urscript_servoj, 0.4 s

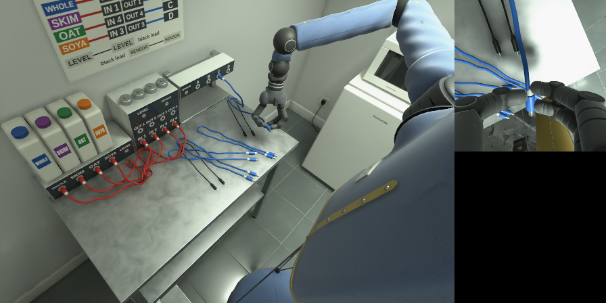R joints 98 72 -116 123 -71 8 -82, 510 -407 103, -18 22 -96, -76 -65 -1, 6, tips 0 -16 158, 15 9 161, -15 17 160. Torso joints 800. Base. Camera 244 391 898, 31 -55 -77, -80 -59 10
servoj([1.7164, 1.2640, -2.0197, 2.1387, -1.2401, 0.1464, -1.4379])
rq_move(244)
set_thumb([0.000, -0.016, 0.158])
set_index([0.015, 0.009, 0.161])
set_middle([-0.015, 0.017, 0.160])
set_torso([0.800])
set_base([0.000, 0.000, 0.0000])

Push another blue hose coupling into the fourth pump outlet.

servoj([1.7162, 1.2732, -1.9178, 2.1651, -1.1404, 0.1452, -0.8141])
rq_move(255)
set_thumb([0.000, -0.005, 0.152])
set_index([0.015, -0.001, 0.155])
set_middle([-0.015, 0.007, 0.156])
set_base([0.000, 0.000, 0.0005])
